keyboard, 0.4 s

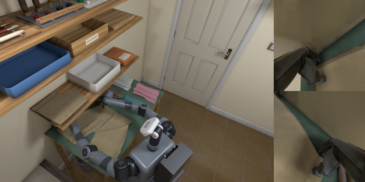R -276 1348 1113, 2 100 -1, -87 2 49, 44, tips 16 12 123, 26 71 125, 6 73 125, -15 72 121. L -591 1348 845, 2 100 0, 87 -2 -49, 41, tips 16 -16 124, 26 -71 125, 6 -75 125, -15 -71 121. Base. Camera 1365, 5 71 70, 100 -7 0

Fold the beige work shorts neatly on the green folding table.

R> f1 x22 thumb 0 2 0 index -1 -6 0 middle 0 -6 0 ring 1 -6 0 L> f2 x15 thumb 0 -4 0 index -1 7 0 middle 0 7 0 ring 1 6 0
